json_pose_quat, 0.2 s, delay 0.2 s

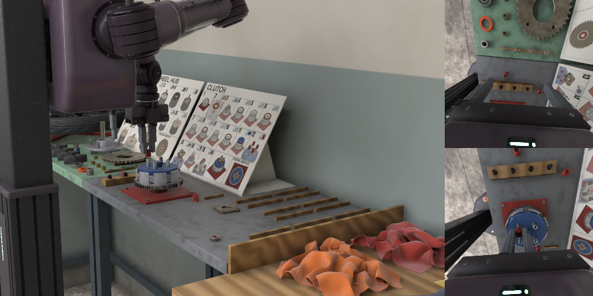R 266 124 129, 0 0 -100, 100 0 0, 15. L 322 335 134, 0 0 -100, 100 0 0, 110. Base. Camera -521 -1466 508, 53 82 -21, 84 -54 0
{"right": {"position": [0.266, 0.124, 0.129], "rotation": [0.002, -0.706, -0.709, -0.001], "gripper": 0.015}, "left": {"position": [0.322, 0.335, 0.134], "rotation": [0.002, 0.705, 0.709, 0.001], "gripper": 0.110}, "base": [0.000, 0.000, 0.000]}

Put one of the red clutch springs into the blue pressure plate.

{"right": {"position": [0.267, 0.124, 0.121], "gripper": 0.012}, "left": {"rotation": [0.002, 0.704, 0.710, 0.001]}}
